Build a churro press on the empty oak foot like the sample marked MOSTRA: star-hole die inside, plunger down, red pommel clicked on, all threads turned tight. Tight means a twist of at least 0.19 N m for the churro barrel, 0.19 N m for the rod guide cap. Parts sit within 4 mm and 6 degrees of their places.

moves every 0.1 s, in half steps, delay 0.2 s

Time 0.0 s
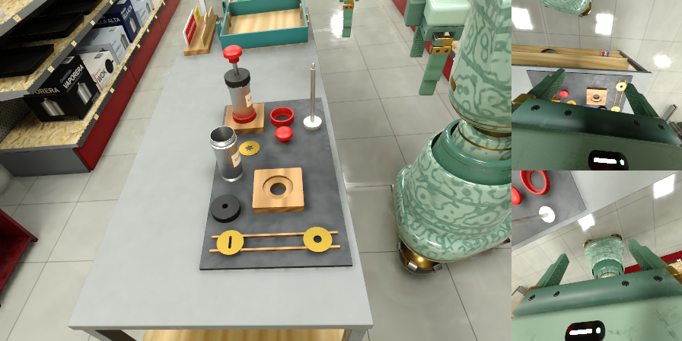C548 R548601467499600500520500598110e583545531 L559582370499600500480500402110e618522328

hold
B501502502
B503507506
L500500497 B506513511
B510519517
R500500497 B513526522
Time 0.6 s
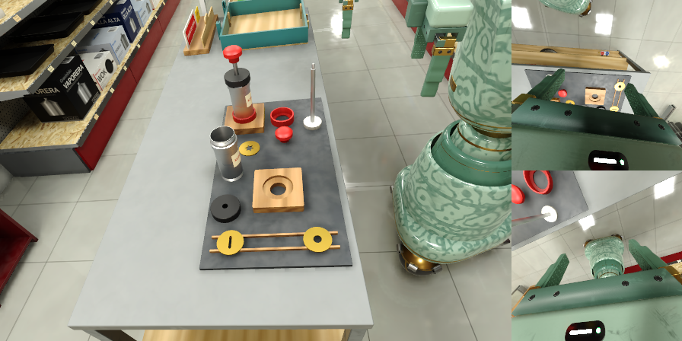C548 R547601465499600500519501598110e581545529 L559581368499600500482500402110e619522326

B515532527
B517537532
B520541536
B521545539
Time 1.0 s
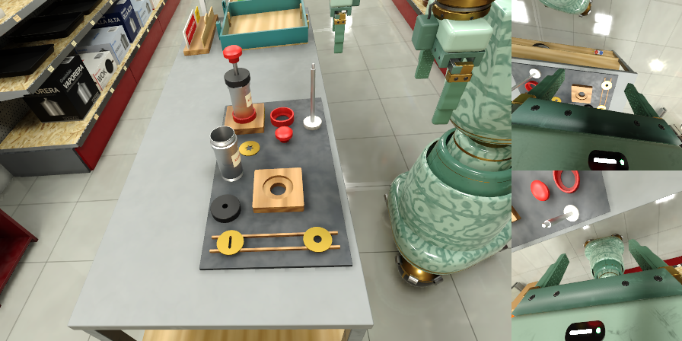C548 R537601445500600500512500599110e568545514 L557581349499600500489500401110e619522314

L500500500 B522549542
B524551544
B524552545
B524553545
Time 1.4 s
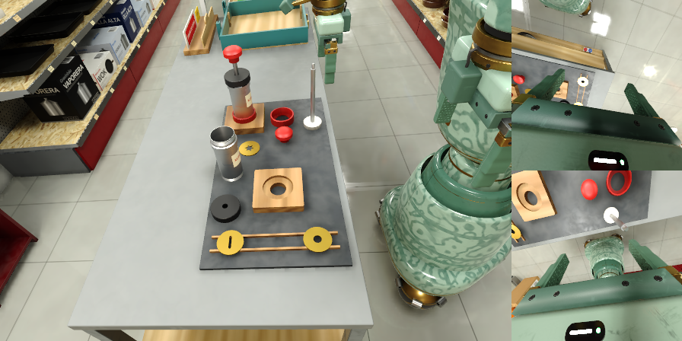C548 R525601411500600500500500600110e548545485 L556581319499600500501500400110e622522292

B524552544
B523551543
R502498501 B522548541
B521545539
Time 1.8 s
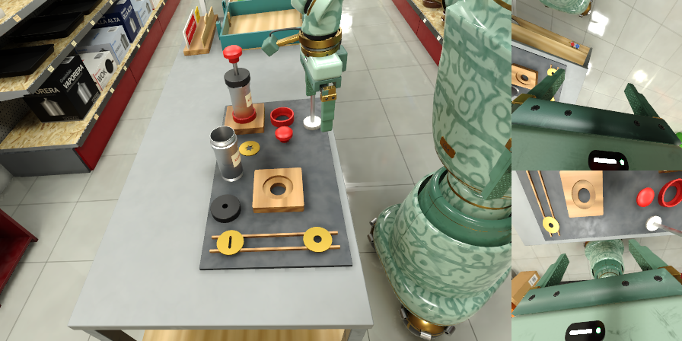C548 R516601372500600500487500599110e529545448 L559582284500600500514500401110e628522267

B520541536
B517537531
B515532527
B512525522
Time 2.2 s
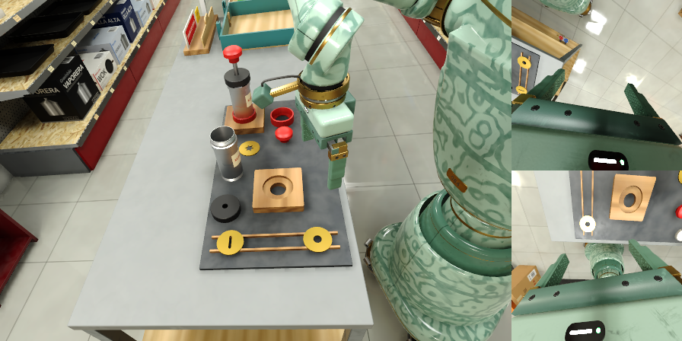C548 R513601339500600500475500597110e517545415 L566582256500600500525500403110e637522246

B509519517
B506512511
B503506505
hold
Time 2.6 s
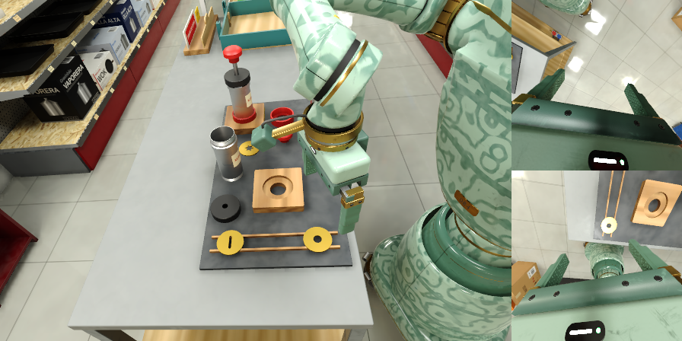C548 R513601321500600500469500595110e512545394 L571582241500600500531500405110e643522234

hold
hold
hold
hold
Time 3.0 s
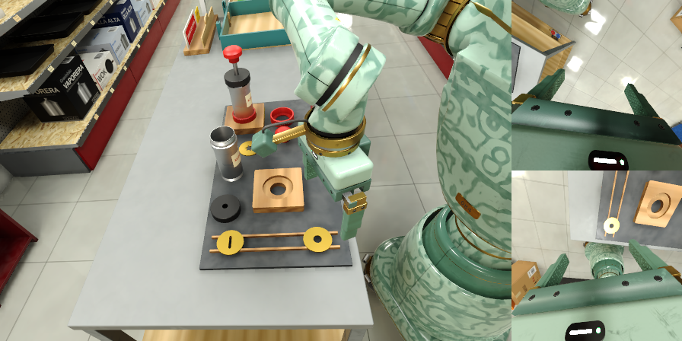C548 R513601319500600500469500595110e511545392 L571581240500600500532500405110e644522233

L500500500502498501500
L498504499506492505500
L492510497514482508500
L487518495520472513500e515540474
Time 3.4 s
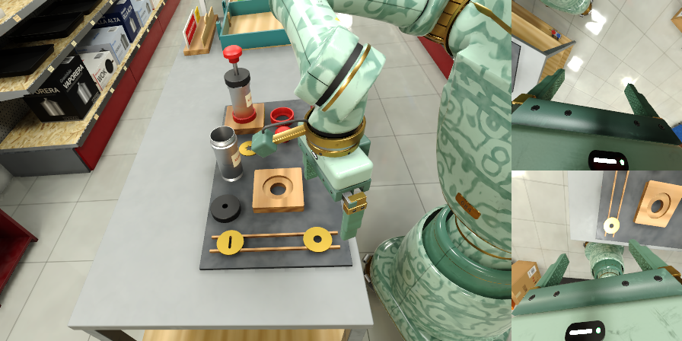C548 R513601319500600500469500595110e511545392 L571582240499600501533501406110e644523233

L481526495529462515500e520560465
L474532497538454517500e518576461
L463538502546450516500e515588458
L451544510553446513500e503600457
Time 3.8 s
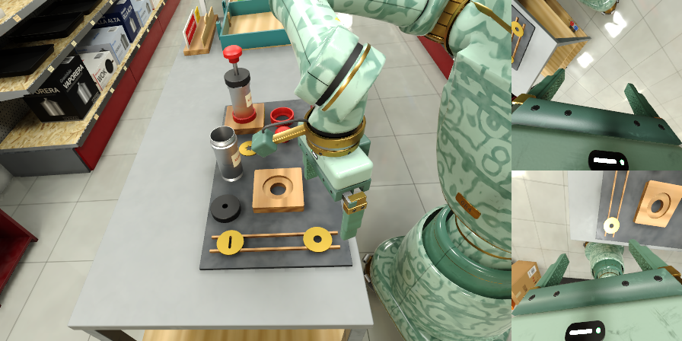C548 R514601319500600500469500595110e511545392 L568587239487598517553522418110e647531227

L438548520559446508500e490612457
L427552535564448502500e472622461
L418552550566454496500e455618467
L409550568565460488500e434614474
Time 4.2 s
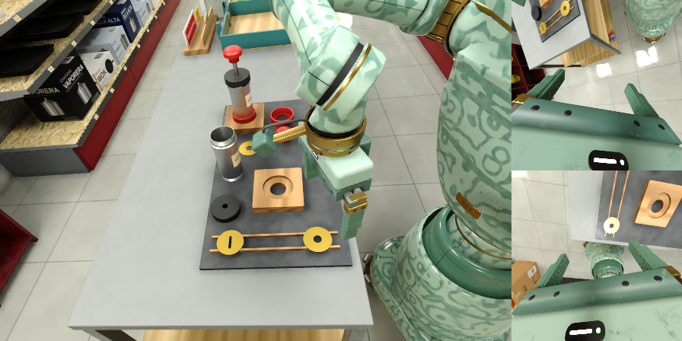C548 R514601319500600500469500595110e511545392 L556597242466582546576553461110e648552218

L407546587563466481500e418606484
L407540605560474476500e408592494
L413534617555482472500e401578504
L423526625546488470500e396562513
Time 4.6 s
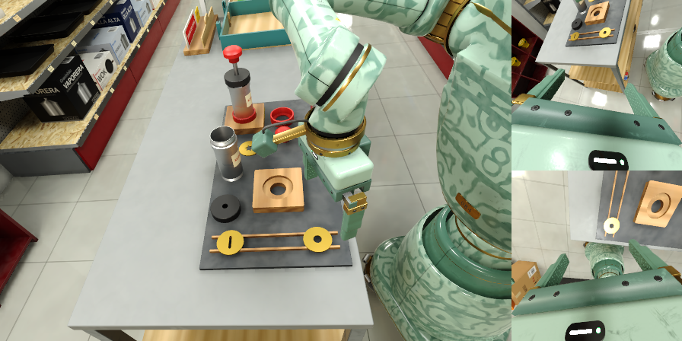C548 R514601319500600500469500595110e511545392 L537609258458558570586550511110e634578213

L436520628537492468500e397546518
L449516623529496469500e403532523
L462514613521500473500e413520526
L474510599514500478500e426512526
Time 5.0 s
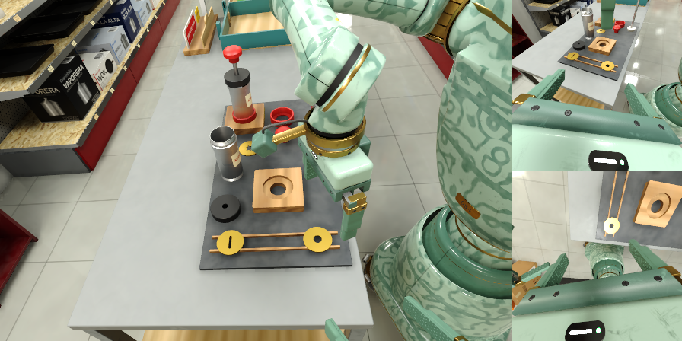C548 R513601319500600500469500595110e511545392 L520615285463542583593521530110e611592215

L484508579511500483500e443506521
L491506557507500488500e459502516
L496502535503500492500e474500510
L499500514e488498506
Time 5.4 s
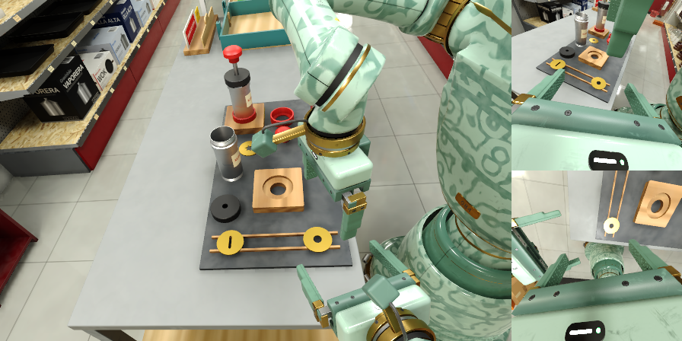C548 R513601319500600500469500595110e511545392 L514617305470537588595503531110e595595220

hold
L503498500500500500500
L502500501
R502500501500500500480 L500500500500500500480
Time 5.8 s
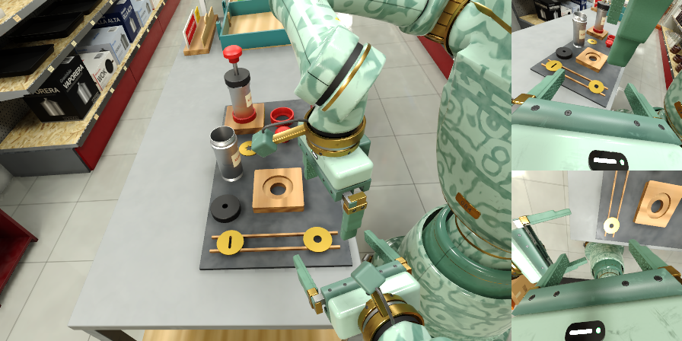C548 R514601319500600500469500595110e511545392 L514618308471537588595500531110e591595222

R496502518500504500500 L497492513
R488508541500508500500 L491484531
R479514570500514500500 L483494558
R473520586500520500500 L474512579
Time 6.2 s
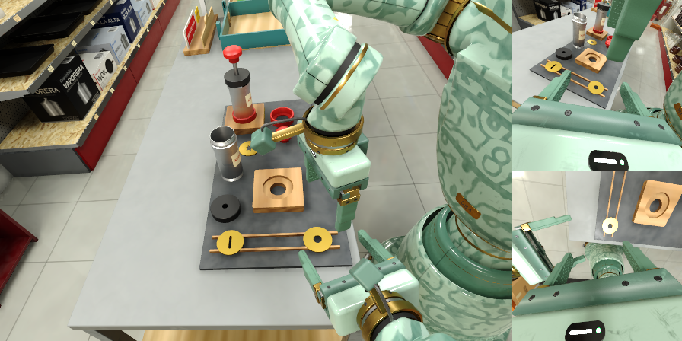C548 R513601322500600500471500596090e511545393 L513617309471537588595500531090e591595222

R472524595500522500500 L471528586
R473524596500522500500 L471536586
R475522597501522498500 L472540585
R476522598501524498500 L473544583
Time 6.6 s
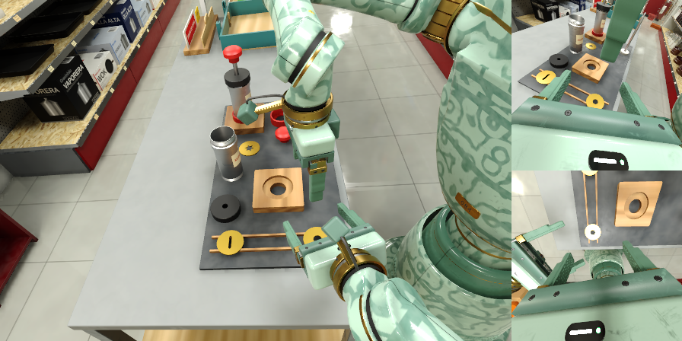C548 R507606340499600499485501599090e510548410 L507621326472537588595500531090e579597229

R479524598503526500500 L475548571
R480524596502524501500 L480548558
R480524596500522500500 L487540536
R482526598501520498500 L494532518
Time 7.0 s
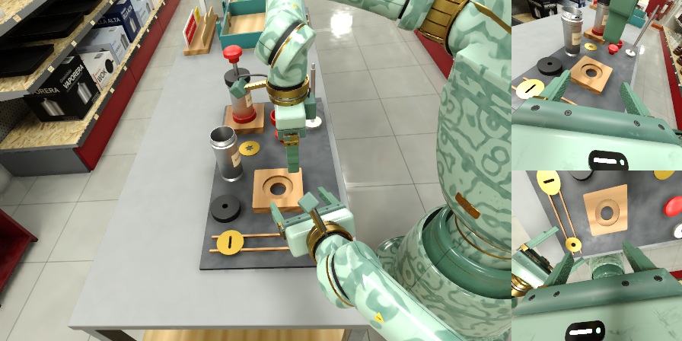C548 R502611362500600499503501600090e513552431 L502631343472537588595500530090e569603242

R486526599503518500500 L498518506
R489526598502516501500 L500506500
R492526598502516501500
R495528598501518498500 L502500501
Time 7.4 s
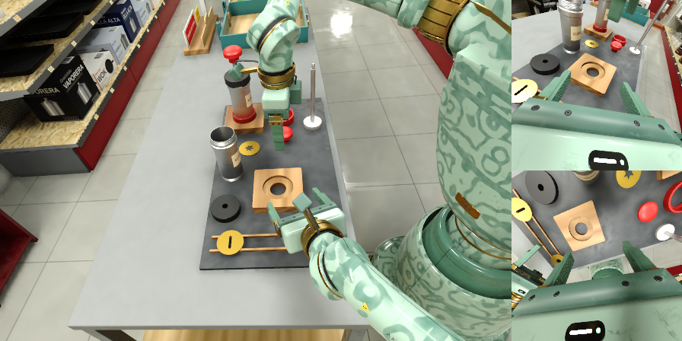C548 R498617383500600499518501598090e521557449 L500636346471537588595500531090e567607247

R498528597501518498500
R502530598502518501500
R508532597502520501500
R509532596503522500500
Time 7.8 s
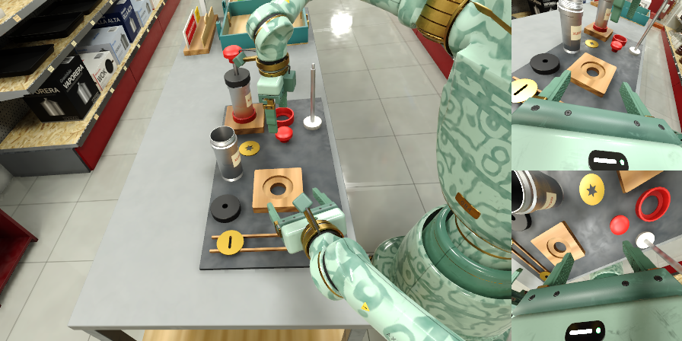C548 R497624404500600499530501595090e534564464 L500637347471538588595500531090e567607247

R509534596503526500500
R509538593502528501500
R507540585500522500500
R507540569501514498500
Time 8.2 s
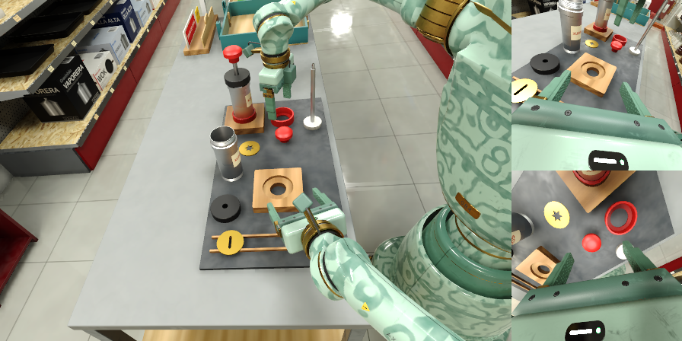C548 R499631425500600499547501588090e549571474 L500636347471538588595500531090e567607247

R504536546503508500500
R503528525502506501500
R501516511
R502506504
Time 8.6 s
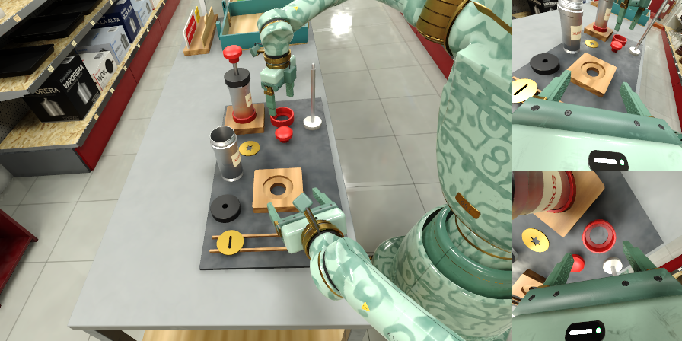C548 R500640438500600500556500583090e558574478 L500636347471538588595500531090e567607247

hold
hold
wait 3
R500498497
L501498498
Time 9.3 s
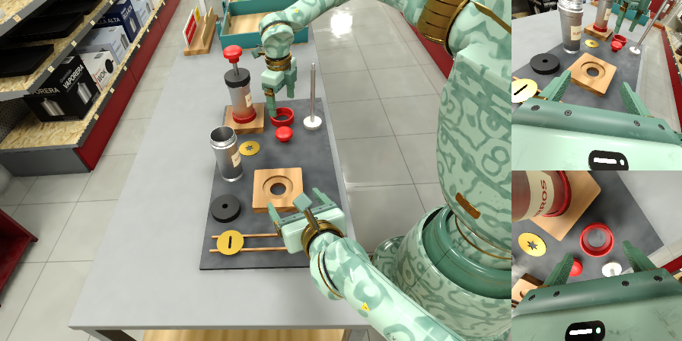C548 R500641439500600500556500583090e559575479 L500636347471538588595500531090e567607247

hold
hold
R500514503
R498532506
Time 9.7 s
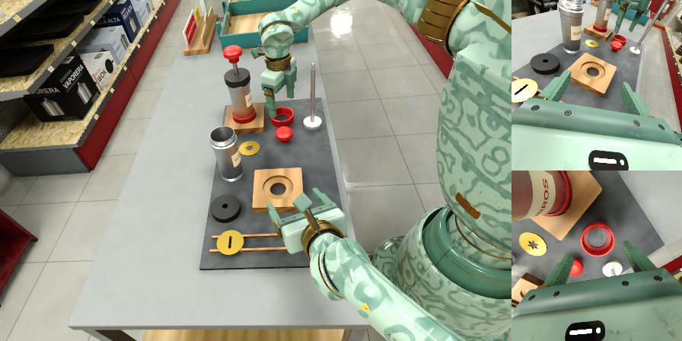C548 R500641439500600500556500583090e559574479 L500636346471538588595500531090e567607247

R498540506
R499540504
R500530503
R502520501
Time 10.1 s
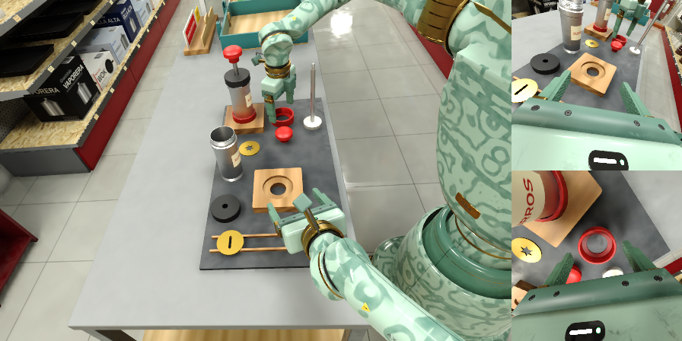C548 R499648440500600500556500583090e558574478 L500636346471538588595500531090e567607247

hold
hold
hold
R501500498500500500469
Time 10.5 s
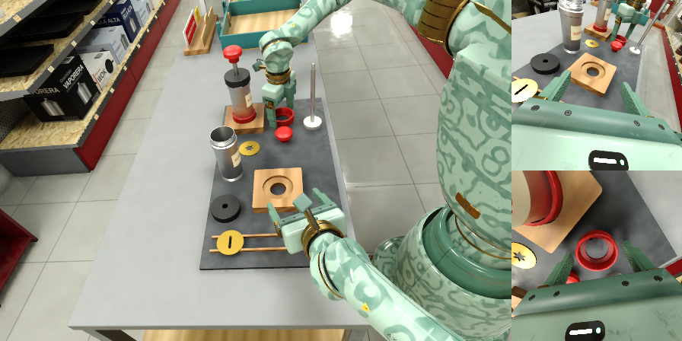C548 R499652440500600500556500583090e557575478 L500636346471538588595500531090e567607247

hold
hold
hold
R500484500500502500500
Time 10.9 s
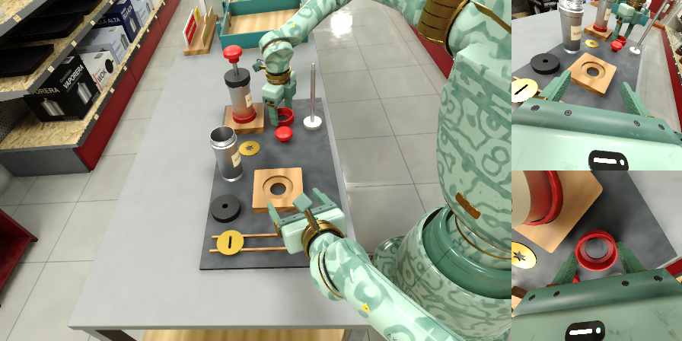C548 R499652440500600500556500583070e556574478 L500636346471538588595500531090e567607247

R501460498500504500500
R500438484500508500500
R496424464500514500500
R494430439500518500500
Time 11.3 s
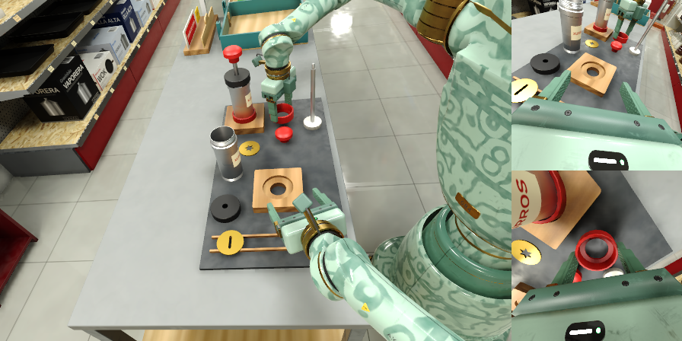C548 R499647439500600500558500581070e558574478 L500636346471538588595500531090e567607247

R492448420500522500500
R491466407500522500500
R491482401500520500500e424472458
R490492399500520500500e423468452
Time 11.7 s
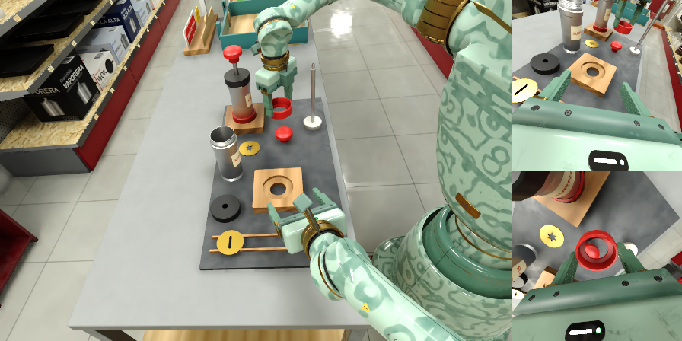C548 R498633425499600500570500572070e552572476 L500636346471538588595500531090e567607247

R490498399500518500500
R490506399498518499500
R490508399497518500500
R490512399497520500500
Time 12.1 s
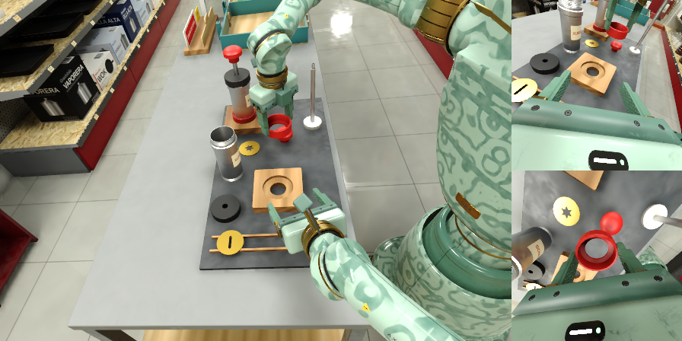C548 R496632403500600501579499561070e535566465 L500636346471538588595500531090e567607247

R492516400499522502500
R491520407499518502500
R492522420499512502500
R494524442497508500500
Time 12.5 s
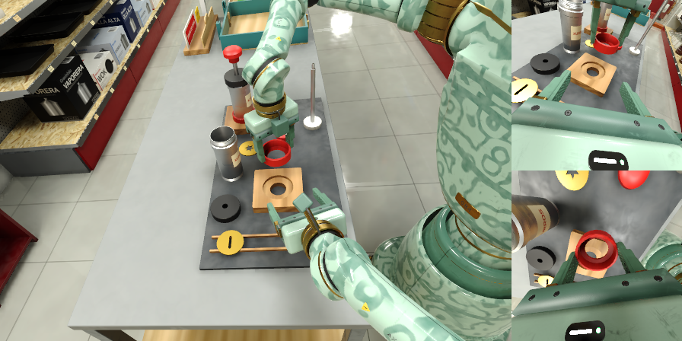C548 R493635381500600501588499548070e520566449 L500636346471538588595500531090e567607247

R497524468
R498518486499502502500
hold
hold
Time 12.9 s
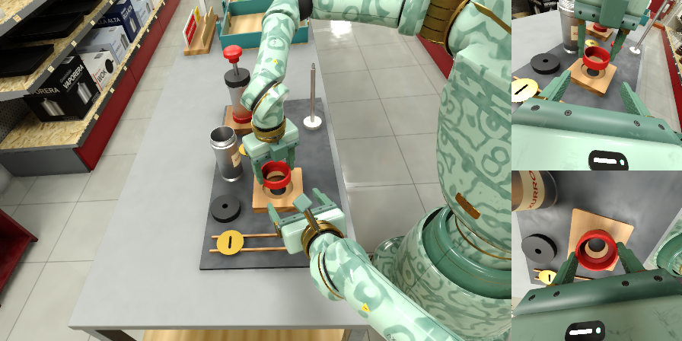C548 R492640371501600500590499543070e513569438 L500636346471538588595500531090e567607247

hold
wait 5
R504512495
R506522492
R507522495
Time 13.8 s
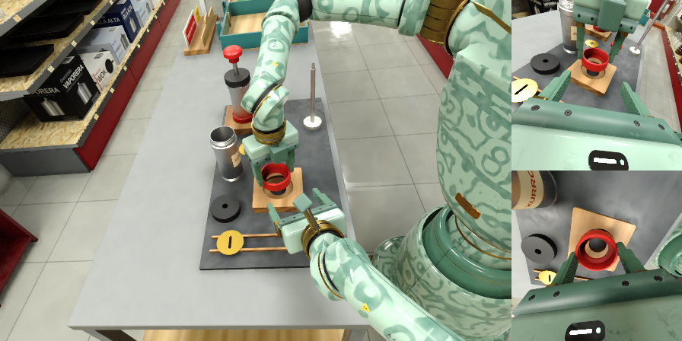C548 R492641370500600500590500543070e513569437 L500636346471538588595500531090e567607247

R503516500
R502518501
R500520500
R501514498
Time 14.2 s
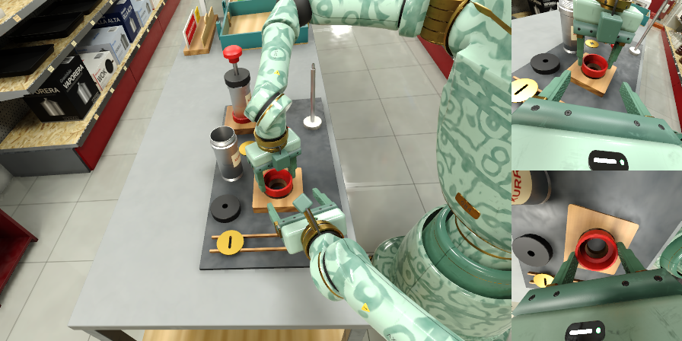C548 R493646369500600500590500543070e512572436 L500636346471538588595500531090e567607247

hold
hold
R502500501500500500516
hold
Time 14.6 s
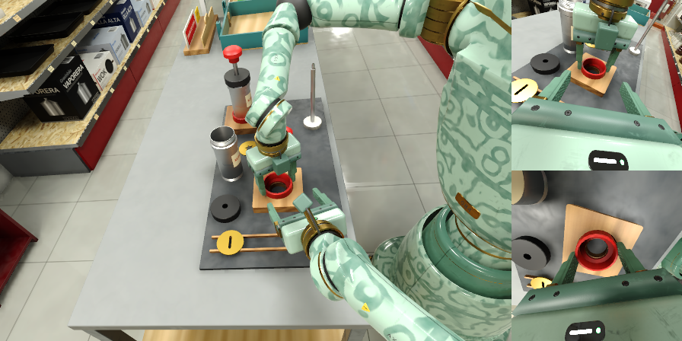C548 R493648369500600500590500543070e512573436 L500636346471538588595500531090e567607247

hold
hold
R502494501
R503472502
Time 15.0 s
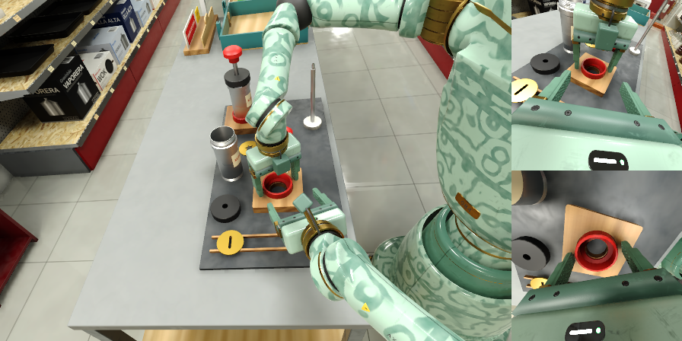C548 R493649369500600500590500543086e512573436 L500636346471538588595500531090e567607247

R508450509
R527446537
R549456564e540472572
R560470580
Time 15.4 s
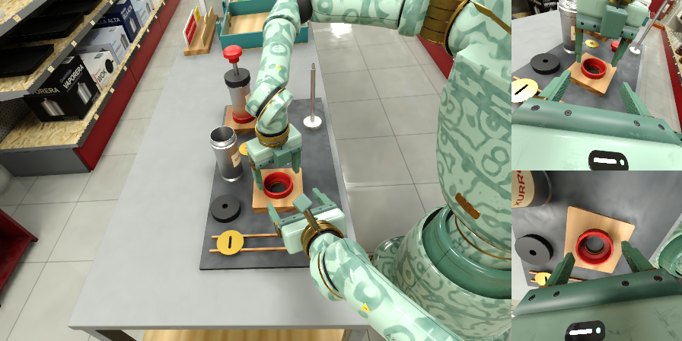C548 R494642371500600500590500543086e513570438 L500636346471537588595500531090e567607247

R563480585501500498490
R561486588501500498500
R552486589
R520486592
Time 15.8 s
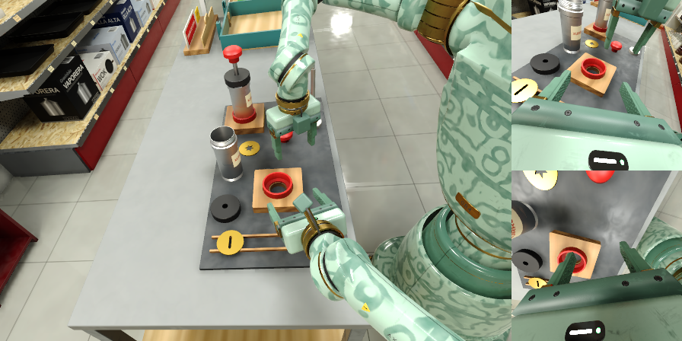C548 R507636388500600500590501543076e524567454 L500636346471538588595500531090e567607247

R481484586
R439486562
R410490537
R397496518
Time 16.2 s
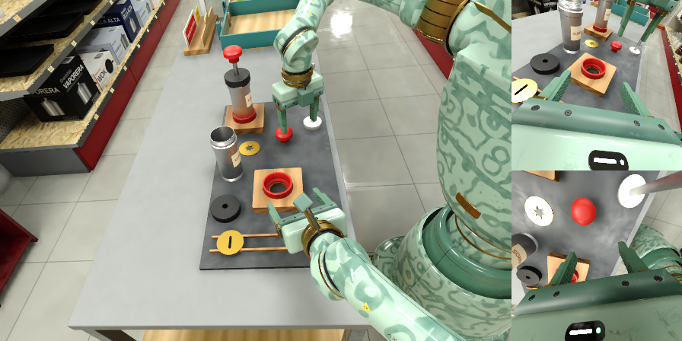C548 R508632407500600499590501543076e541569470 L500636346471538588595500531090e567607247

R395504511
R403526508e451492459
R411546507
R437562506
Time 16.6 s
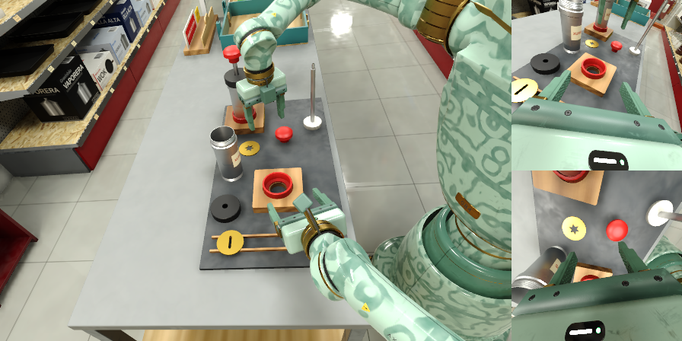C548 R486633410501600500590500543076e535568465 L500636346471538588595500531090e567607247

R464568504
R483556502 L502498501
R494536501
R500518500
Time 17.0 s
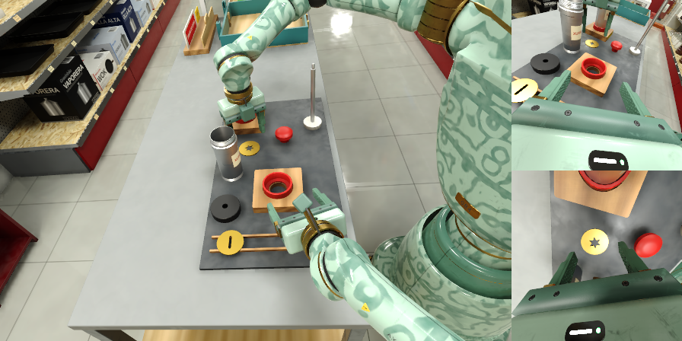C548 R475646411501600500590499543076e527570458 L500636346471538588595500531090e567607247

R500506500
hold
hold
hold
